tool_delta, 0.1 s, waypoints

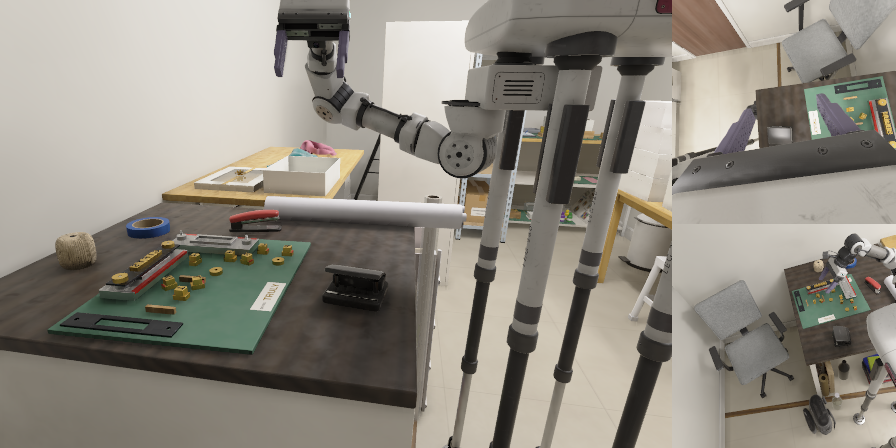R -41 -24 666, -6 79 -61, -100 -1 9, 85. Base. Camera 404, 0 33 94, 100 -1 0

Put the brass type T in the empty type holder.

R499538518499501500482 B499500500
